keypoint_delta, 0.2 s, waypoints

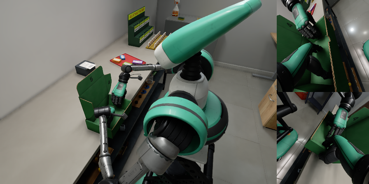R -90 709 754, -1 100 2, -39 1 -92, 22, tips 15 33 123, 21 69 124, 4 70 124, -13 70 121, -27 71 109. L -147 729 614, -11 99 3, -10 2 -99, 96, tips 16 10 123, 21 -106 124, 4 -106 125, -13 -107 122, -28 -104 102. Base. Camera 1594, 2 63 77, 100 -3 0

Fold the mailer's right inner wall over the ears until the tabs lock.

R499499502495501486507500516t501513496i500492499m500496499r500499500l500499500 L499511501503497502502504483t500498500i500500500m501505502l500501501 B500500500
